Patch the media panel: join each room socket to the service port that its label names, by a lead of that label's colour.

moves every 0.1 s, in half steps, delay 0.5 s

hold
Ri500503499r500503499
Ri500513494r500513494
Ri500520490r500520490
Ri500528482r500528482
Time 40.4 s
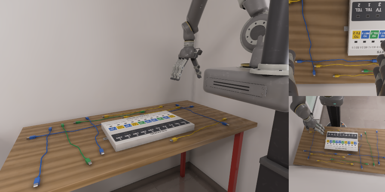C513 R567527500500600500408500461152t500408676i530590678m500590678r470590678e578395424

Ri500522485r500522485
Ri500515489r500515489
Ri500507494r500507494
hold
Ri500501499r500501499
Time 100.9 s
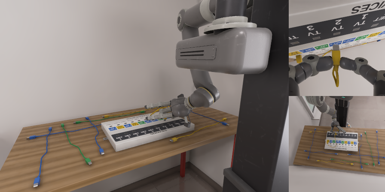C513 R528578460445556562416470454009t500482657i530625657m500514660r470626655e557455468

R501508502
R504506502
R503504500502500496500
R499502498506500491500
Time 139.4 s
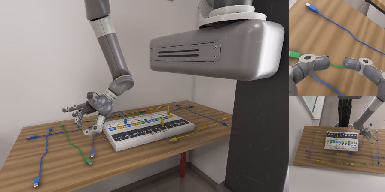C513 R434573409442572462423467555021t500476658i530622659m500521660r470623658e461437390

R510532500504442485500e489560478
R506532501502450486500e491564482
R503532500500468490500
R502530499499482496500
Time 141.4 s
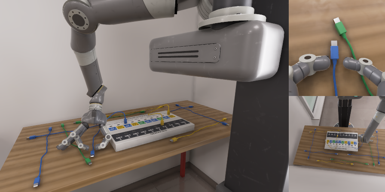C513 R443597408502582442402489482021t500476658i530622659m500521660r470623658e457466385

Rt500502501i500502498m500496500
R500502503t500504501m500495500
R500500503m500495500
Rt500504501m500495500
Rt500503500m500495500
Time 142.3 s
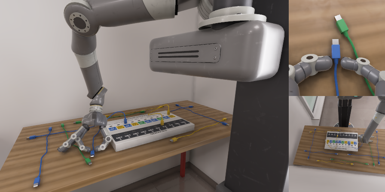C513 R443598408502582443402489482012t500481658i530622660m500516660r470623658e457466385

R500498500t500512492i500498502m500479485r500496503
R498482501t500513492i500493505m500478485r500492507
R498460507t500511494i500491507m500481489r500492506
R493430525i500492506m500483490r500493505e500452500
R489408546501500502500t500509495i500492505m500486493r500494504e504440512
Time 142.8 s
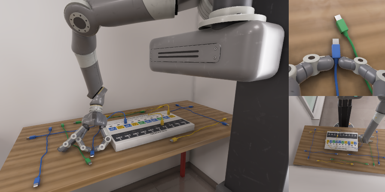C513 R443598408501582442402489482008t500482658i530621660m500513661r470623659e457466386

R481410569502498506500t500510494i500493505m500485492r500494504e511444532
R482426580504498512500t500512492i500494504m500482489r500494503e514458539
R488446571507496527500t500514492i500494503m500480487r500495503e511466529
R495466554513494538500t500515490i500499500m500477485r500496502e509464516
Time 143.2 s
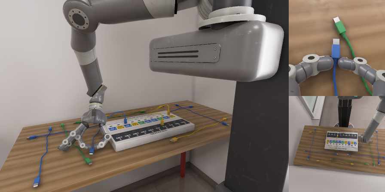C513 R442589411501582443402489482007t500482659i530613667m500512660r470612668e457460385

R499478543517494543500t500517489i500499500m500475483r500495503e508466507
R501484539518494541500i500496502
R503488535520494540500i500494503r500496502
R504490529521494539500t500519487m500472480
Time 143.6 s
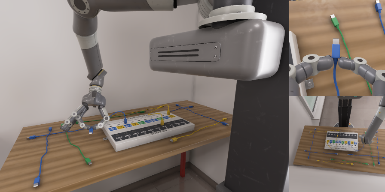C513 R438573426493584446405478479007t500482659i530605672m500512661r470605672e459449391

R505490526523494541500i500496502
R506492528523496541500i500496502r500498500e507492517
R507492527524496539500
R509494526527496540500m500473481r500498501
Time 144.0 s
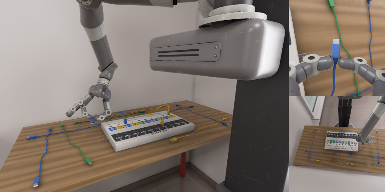C513 R438569434471585455415456471007t500482659i530602673m500512661r470600674e461443393

R511494524530498540500r500498501
R514496522531498539500e513512535
R517498520535500541500e515520541
R520500520539502543500e520524550
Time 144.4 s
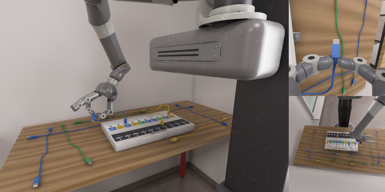C513 R438567441445578469435437457007t500482659i530596676m500512660r470597675e463440397

R526500518544506542500e528532564
R534502512545510541500e536540573
R547504500548516534500e541542572
R561508485546524526500e544542569
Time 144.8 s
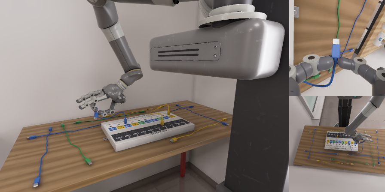C513 R440565446427566483453433443007t500482659i530596676m500512660r470595676e466442405

R573510464533534508500e535526551
R580514443518544491500e520512527
R573518431503550478500e501492502
R562522432493552470500e487478482
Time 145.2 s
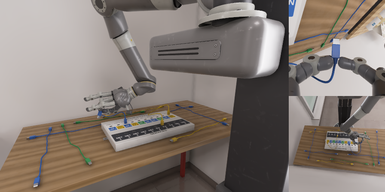C513 R448565450409540510468446422007t500482659i530596676m500512660r470595676e473450419

R544524445490548473500e476478468
R529524459491540477500
R515522476491528484500
R504516489493520490500
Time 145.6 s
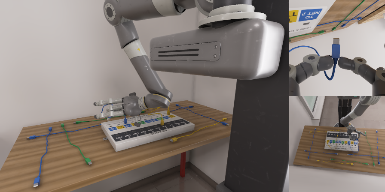C513 R463567442416537540447461425007t500482659i530596676m500512660r470595676e477453425

R500508497
Rt500516489i500498500m500477486r500498501
R500502500500500500500t500513491i500496501m500482490r500494502
Rt500510493i500496501m500487493r500495502
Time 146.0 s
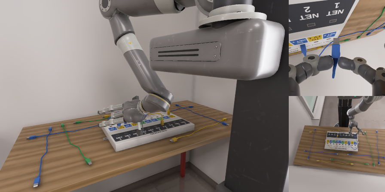C513 R472573431443556561418470451007t500482659i530596676m500512660r470595676e473449419

Ri500498501r500498501
Ri500501500r500502499
Ri500508497r500508497
Ri500517491r500517491
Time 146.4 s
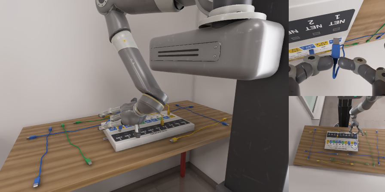C513 R472574430447557562416471455007t500482659i530594677m500512661r470594676e472448418

Ri500517491r500517491
Ri500516490r500516490
Ri500516489r500516489
Ri500515488r500515489
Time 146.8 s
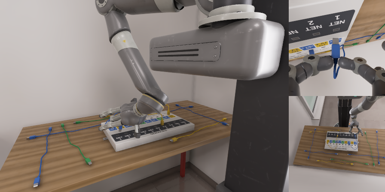C513 R472575430447557563416471455007t500482659i530593677m500512661r470592677e472449417

Ri500512490r500511491
Rr500508493
Rr500504496
hold
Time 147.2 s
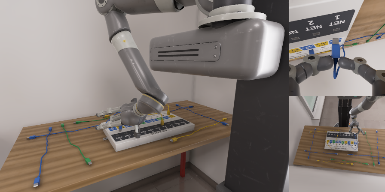C513 R472575430447557563416471455007t500482659i530612667m500512661r470611667e472449417

hold
R492508506498498504500
R486518511498496507500
R489522508496496505500
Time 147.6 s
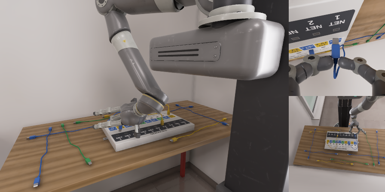C513 R472575430447557563416471455007t500482659i530626656m500512661r470626656e472449417

R493518500
R498512497
R499508498
R501508502
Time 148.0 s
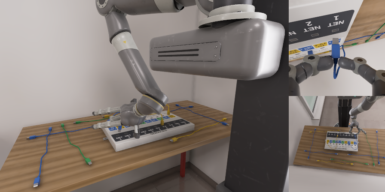C513 R470577432444556561417468454007t500482659i530626656m500512661r470626655e472450418

R504506502
R503504500502500496500
R499502498506500491500
R494502495513500483500
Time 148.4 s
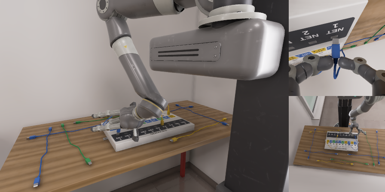C513 R470580432444557560418467454007t500482659i530626656m500512661r470626655e472453419

R491504494517500475500
R488504491517500475500
R490504490515500479500
R494504495508502487500
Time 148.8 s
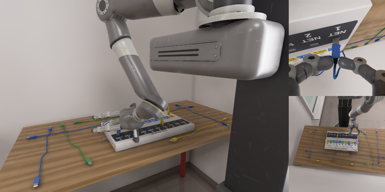C513 R470581432445557561417471453007t500482658i530626656m500512661r470626655e471454417

hold
R498502501500500500500
hold
hold
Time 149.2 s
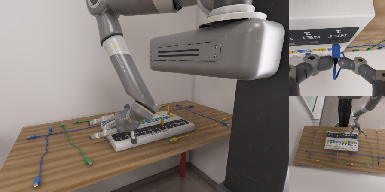C513 R468581430456558568414493450007t500482658i530626656m500513661r470626655e466452407

R498504501502500499500e501502504
R497508502502500496500
R498510504
R498510504500500503500
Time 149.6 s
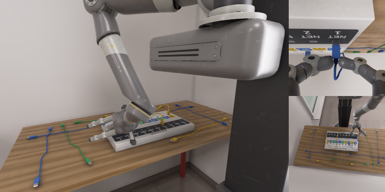C513 R468582430456558569413494450007t500482658i530626656m500513661r470626655e465451406

R498512507
R498514507
R498516504
R498516501
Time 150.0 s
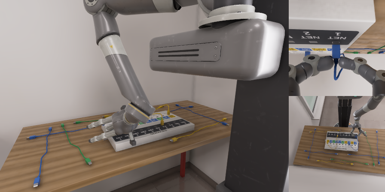C513 R467583430458558569413496450007t500483658i530626656m500513661r470626655e465452406

R497512502
R497512502
hold
hold
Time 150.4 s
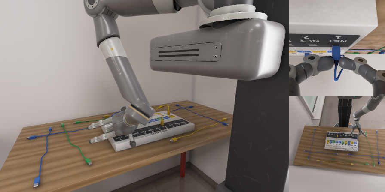C513 R467584431457558569413495450007t500483657i530626656m500513661r470626655e465454407

R498506501t500505498m500492497
R500502500t500500501m500499500
R500500500t500498500m500501500
R500498500t500497500m500503500
R502484496500500500500t500496500m500505500
R503466498500502500500t500494500m500509500
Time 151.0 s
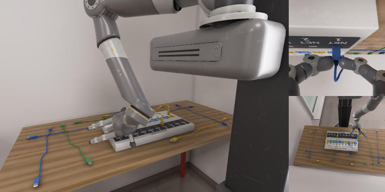C513 R467584431457558569413495450008t500482657i530626656m500513661r470626655e465454406

R505438516504518502500t500496500i500499501m500507500r500499501e510436503
R504422542508534501500e517418503
R503434575512548503500m500501499e519428506
R504454599514558505500r500499501e522450516
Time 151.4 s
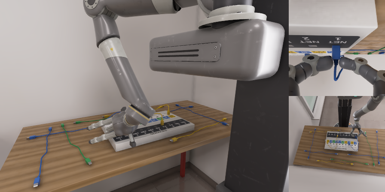C513 R467584431457558569413495450011t500480657i530626656m500515661r470626655e465452406

R506472612511560504500e526468528
R510482617506558505500e530482540
R514488619505556506500e533492548
R515492621503556508500e536500553
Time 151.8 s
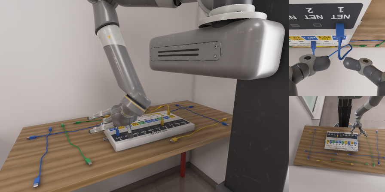C513 R469570437469555578406496466023t500476657i530625656m500522661r470625656e468437407

R518498619499552508500e540508557
R521500619496548508500e545512561
R525502621493546510500
R526506620490542513500
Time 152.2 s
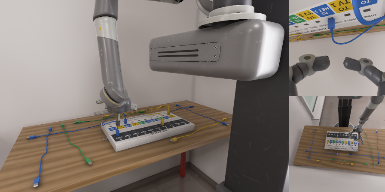C513 R472564465509548587401492514023t500476657i530625657m500522660r470625657e475433415

R530510617486538515500
R533514615485536516500
R536520615483532517500
R538530611483526520500
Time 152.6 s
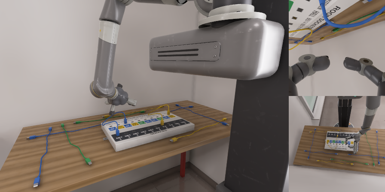C513 R477564491538552577415487551023t500476657i530625657m500522660r470625657e484436428

R539544603481520521500
R537558590481516521500
R529568566485512521500
R517572540490508517500
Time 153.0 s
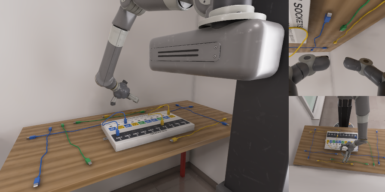C513 R483567513551563559432486572023t500476657i530625657m500522660r470625657e497444442

R507556517496504511500
R501536504
R497516500501500502500
hold
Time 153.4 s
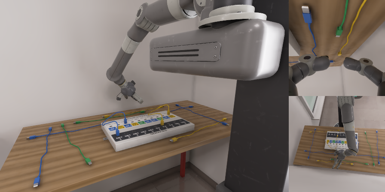C513 R492578534549577540447489584023t500476657i530625657m500522660r470625657e511463451

hold
hold
R498510504
R499520506
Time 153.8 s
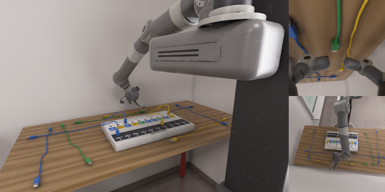C513 R493589537545582535451489587023t500476657i530625657m500522660r470625657e512474451

R501526504
R501524504
R500524500
R500522500
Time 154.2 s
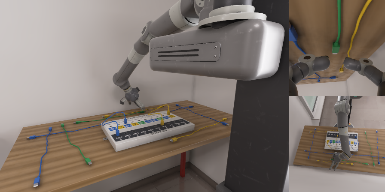C513 R493590538545582536451489587023t500476657i530625657m500522660r470625657e512475451

R498518501
R500516500
hold
R500504500
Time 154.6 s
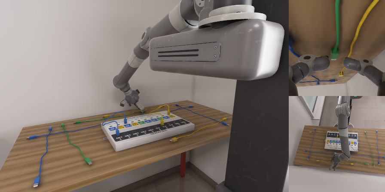C513 R493595538545582535451489587023t500476657i530625657m500522660r470625657e511482449

Rt500500501
hold
Rt500503501m500496500
R500502500t500504501
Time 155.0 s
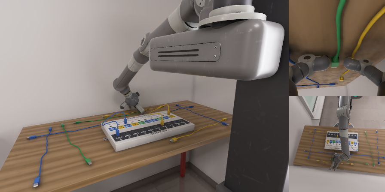C513 R493598538545582536451489587022t500476657i530625657m500522660r470625657e511486447

R500500500t500504501m500496501
Rt500504500m500495500
Rt500503500m500495500
Rt500503500m500495500
Rt500503500m500495500
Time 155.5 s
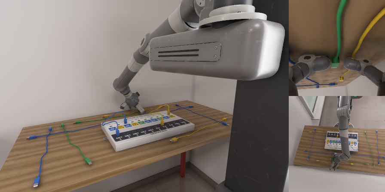C513 R493598538545582536451489587018t500478657i530625657m500519660r470625657e511486447

Rt500499500m500499500
Rt500502498i500497502m500495497r500498502
R501500502i500495504r500497503
R502486499t500504498i500494505m500495497r500495504
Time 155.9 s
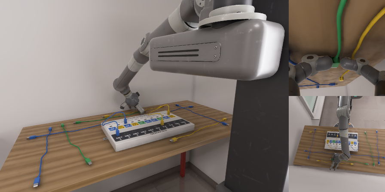C513 R493598538545582536451489587009t500482658i530625657m500514660r470625657e511486447

R502470499m500494498r500494505
R503448498504502505500i500495504m500494497r500493506
R507434490503504510500t500505498i500494505m500493497r500494505
R513426483505508516500i500493505m500492496r500492506
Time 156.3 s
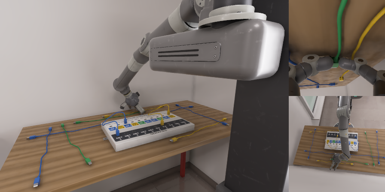C513 R493598538545582536451489587008t500482658i530622659m500513660r470623658e511486447

R518432477505510521500t500506497i500493505m500491495
R522438469506512525500i500494504m500490495
R525442459510516530500t500507496i500497502m500489494r500497502
R530450453511518534500
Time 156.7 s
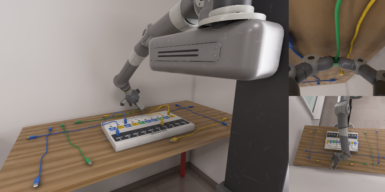C513 R494586537541583537453484587008t500482658i530615664m500513660r470615665e514469452

R534458448510520537500t500508496m500488494r500499500
R532470452509520536500t500509496m500487493
R525480457508516531500t500509495m500486492
R521488465506514525500
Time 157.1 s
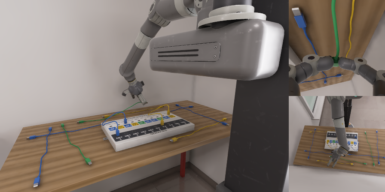C513 R498574531529587540465471589007t500482658i530610668m500513660r470610668e524442454

R517490470505514521500t500510494i500499501m500484491r500499501
R515494474503512518500
R515496476503510518500t500511494i500498501m500483490r500498502
R517496475504512519500
